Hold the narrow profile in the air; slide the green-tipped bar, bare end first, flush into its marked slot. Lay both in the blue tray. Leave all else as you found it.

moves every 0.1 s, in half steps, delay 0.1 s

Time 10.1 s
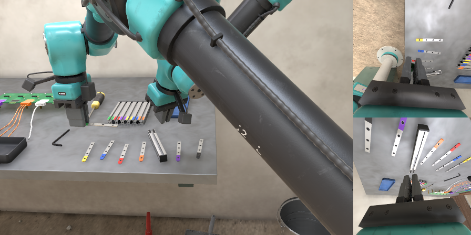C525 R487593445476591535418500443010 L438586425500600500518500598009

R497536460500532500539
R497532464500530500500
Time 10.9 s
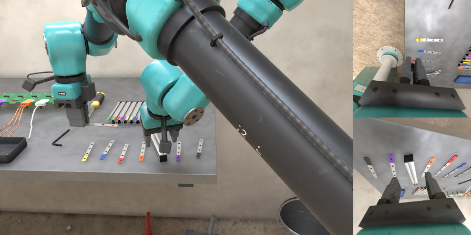C525 R486602434487591540405500470058 L438586425500600500518500598009

hold
hold
R498502510500500500473
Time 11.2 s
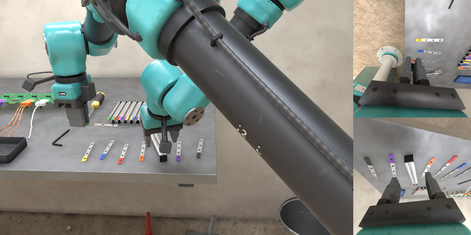C525 R486602434487591540405500469058 L438586425500600500518500598009

R493506524
R489512540500502500500
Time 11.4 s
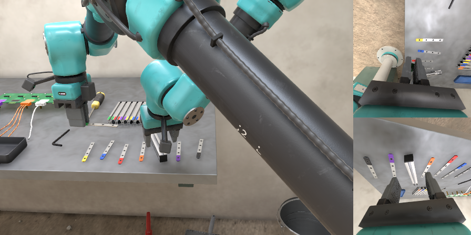C525 R485602435487591540405500469058 L438586425500600500518500598009

R484516552
R484522552500502500500
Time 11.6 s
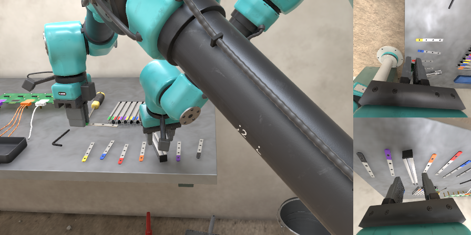C525 R484603439487591540405500470040 L438586425500600500518500598009

R487526544
R491530530
